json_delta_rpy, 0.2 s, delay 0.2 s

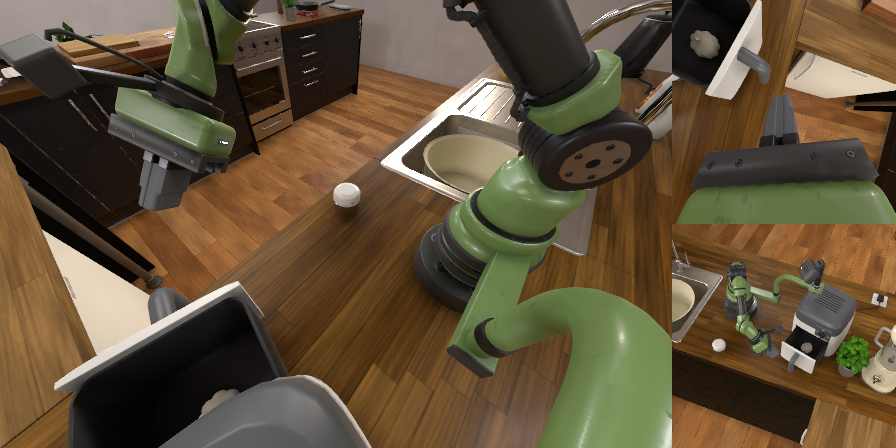R 325 307 223, -3 67 -74, 88 37 30, 0. Camera 50 322 402, 41 -49 -77, -76 -65 0

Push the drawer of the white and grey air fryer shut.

{"arm": {"position": {"x": 5.1, "y": 13.9, "z": -31.1}, "rotation": {"roll": 1.1, "pitch": -0.8, "yaw": 3.9}, "grip": 0.01}}
